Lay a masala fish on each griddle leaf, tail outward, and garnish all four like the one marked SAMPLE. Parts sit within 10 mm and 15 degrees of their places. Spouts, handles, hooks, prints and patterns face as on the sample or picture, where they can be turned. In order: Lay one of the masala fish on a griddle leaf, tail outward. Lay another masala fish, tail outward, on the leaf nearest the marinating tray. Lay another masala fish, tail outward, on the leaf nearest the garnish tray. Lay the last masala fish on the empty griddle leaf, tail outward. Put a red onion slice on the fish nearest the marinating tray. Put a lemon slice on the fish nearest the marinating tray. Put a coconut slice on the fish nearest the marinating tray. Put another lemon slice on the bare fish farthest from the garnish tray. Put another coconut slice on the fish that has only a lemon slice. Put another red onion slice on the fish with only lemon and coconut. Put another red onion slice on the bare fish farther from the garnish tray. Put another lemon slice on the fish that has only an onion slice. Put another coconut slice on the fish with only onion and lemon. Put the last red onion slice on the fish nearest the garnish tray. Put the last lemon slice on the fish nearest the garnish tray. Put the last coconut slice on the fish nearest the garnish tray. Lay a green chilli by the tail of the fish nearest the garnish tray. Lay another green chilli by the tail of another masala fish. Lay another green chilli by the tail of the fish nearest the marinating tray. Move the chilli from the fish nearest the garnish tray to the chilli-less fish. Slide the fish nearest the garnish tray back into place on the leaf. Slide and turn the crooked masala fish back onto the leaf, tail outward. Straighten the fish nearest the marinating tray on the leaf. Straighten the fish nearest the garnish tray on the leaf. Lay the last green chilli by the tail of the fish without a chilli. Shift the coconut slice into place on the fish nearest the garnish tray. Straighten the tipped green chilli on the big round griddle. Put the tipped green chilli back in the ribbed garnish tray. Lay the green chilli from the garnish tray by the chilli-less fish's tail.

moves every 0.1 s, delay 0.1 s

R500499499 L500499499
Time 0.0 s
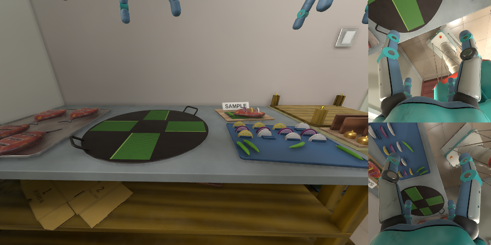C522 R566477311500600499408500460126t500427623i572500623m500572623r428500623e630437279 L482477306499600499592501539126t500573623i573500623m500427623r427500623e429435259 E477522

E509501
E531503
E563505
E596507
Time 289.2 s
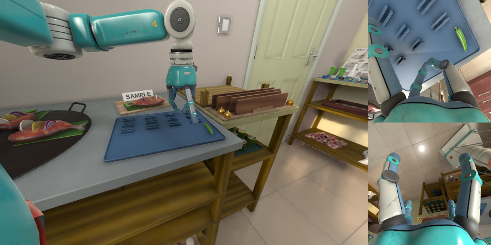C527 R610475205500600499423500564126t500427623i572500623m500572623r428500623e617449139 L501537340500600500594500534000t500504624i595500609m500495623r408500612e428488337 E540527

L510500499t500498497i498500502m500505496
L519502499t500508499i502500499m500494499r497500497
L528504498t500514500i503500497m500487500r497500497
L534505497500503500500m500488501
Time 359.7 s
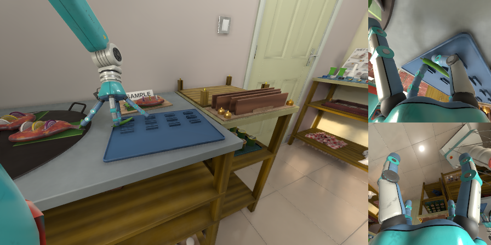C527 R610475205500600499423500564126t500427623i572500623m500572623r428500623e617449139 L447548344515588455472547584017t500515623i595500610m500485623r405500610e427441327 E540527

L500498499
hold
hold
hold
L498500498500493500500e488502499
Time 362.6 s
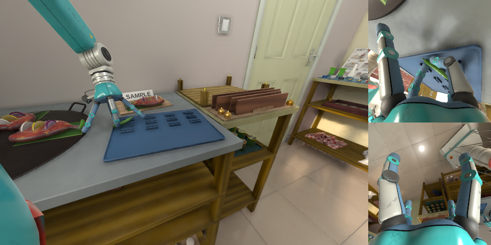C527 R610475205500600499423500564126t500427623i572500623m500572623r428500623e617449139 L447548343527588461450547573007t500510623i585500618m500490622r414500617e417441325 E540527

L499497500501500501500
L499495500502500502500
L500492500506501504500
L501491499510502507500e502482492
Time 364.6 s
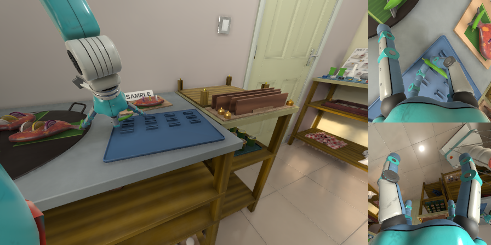C527 R610475205500600499423500564126t500427623i572500623m500572623r428500623e617449139 L448545342477583550464445575007t500510623i585500618m500490622r415500617e428435325 E540527

hold
hold
hold
hold
L500499500500501501500e496503501
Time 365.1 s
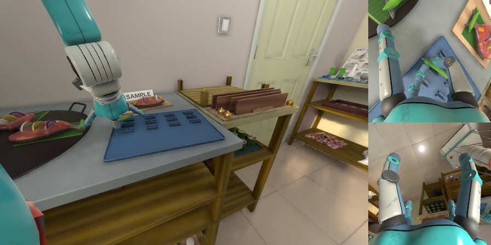C527 R610475205500600499423500564126t500427623i572500623m500572623r428500623e617449139 L448546342476581553466441574007t500510623i585500618m500490622r415500617e430438326 E540527

L500501500499505502500e492506502
L499503500498509503500e489509502
L499504500499510504500t500490495m500511495r501500500
L499503499500508503500
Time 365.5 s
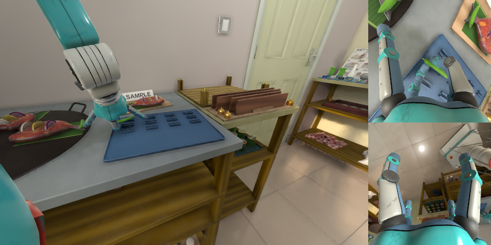C527 R610475205500600499423500564126t500427623i572500623m500572623r428500623e617449139 L448547343478581554475442577007t500510623i585500618m500490622r415500617e427440327 E540527

L500502499500504501500
hold
L499501500
hold
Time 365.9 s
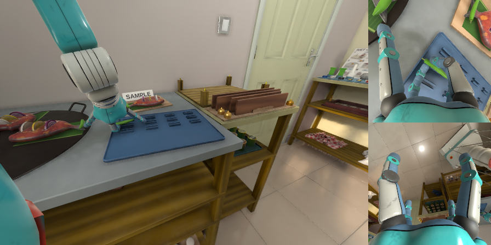C527 R610475205500600499423500564126t500427623i572500623m500572623r428500623e617449139 L448548342479581555480441578007t500509623i585500618m500490623r419500620e428441327 E540527

L500500500
L500499500
hold
hold
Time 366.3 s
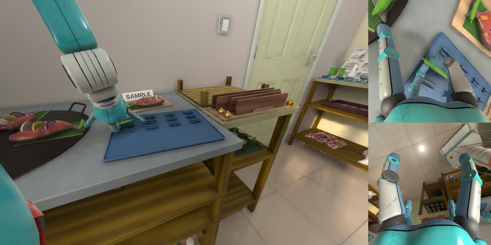C527 R610475205500600499423500564126t500427623i572500623m500572623r428500623e617449139 L448548343479581555480441578007t500510623i585500618m500490623r419500620e428441328 E540527

hold
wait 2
L499499500500501499500
L499500500500501497500
Le498500500
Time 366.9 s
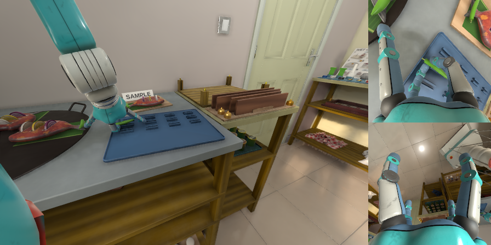C527 R610475205500600499423500564126t500427623i572500623m500572623r428500623e617449139 L448548343481581555480441579007t500510623i585500618m500490623r419500620e427441327 E540527

L499500499501501499500
hold
hold
hold
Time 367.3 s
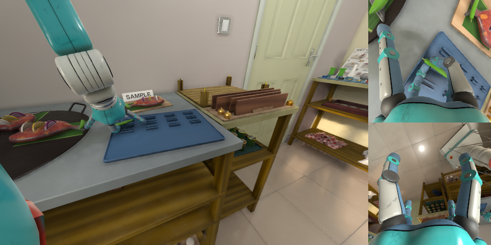C527 R610475205500600499423500564126t500427623i572500623m500572623r428500623e617449139 L448549343483581556480441578006t500510623i585500618m500490623r419500620e426442327 E540527

Lt500495497m500506497r498500499
L500498500t500500499m500501500r499500500
Lt500501500m500498500
L500497500t500502500m500497500
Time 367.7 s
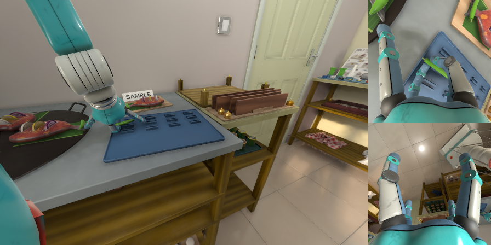C527 R610475205500600499423500564126t500427623i572500623m500572623r428500623e617449139 L448549343483581556480441578009t500512623i585500618m500490623r419500620e426442327 E540527

L500496499t500503500m500496500e494501499
L500496499t500504500i503500498m500495500r496500497e492501499
L500495497i507500495r491500494
L500493496499500499500r489500492
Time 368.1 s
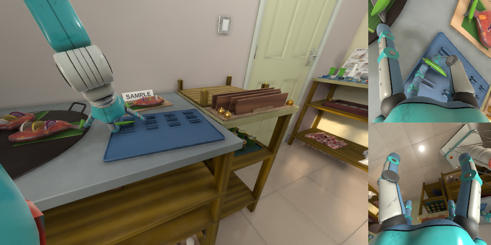C527 R610475205500600499423500564126t500427623i572500623m500572623r428500623e617449139 L448547342483581556480441578016t500515624i586500617m500486623r418500619e424441327 E540527

L500492497494499498500m500499500r489500492
L499492499489498497500i504500497r493500494
L498493502483498496500i504500497r494500495
L498494503478498494500r497500497
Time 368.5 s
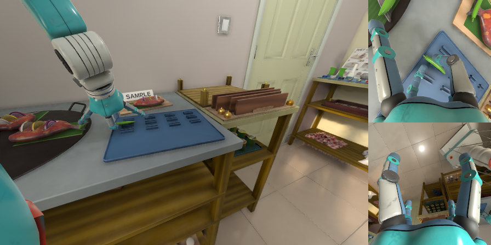C527 R610475205500600499423500564126t500427623i572500623m500572623r428500623e617449139 L448545341485590542476456586019t500516624i592500612m500484623r407500612e414437323 E540527

L498495505476498492500i503500497r497500497
L498496506476498492500i503500497e486497492
L498497507475498492500i503500497
L498498507474499491500i502500498r499500499
